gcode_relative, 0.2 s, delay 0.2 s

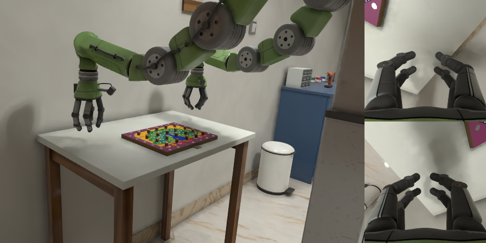R 621 -290 73, 0 0 -100, 50 87 0, 19, tips 19 -18 146, 18 18 147, -18 18 147, -18 -18 147. L 621 267 73, 0 0 -100, -50 87 0, 39, tips 18 28 146, 18 -28 146, -18 -28 147, -18 28 147. Base. Camera -235 803 363, 62 -74 -26, -75 -66 7

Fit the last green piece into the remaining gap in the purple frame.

M2
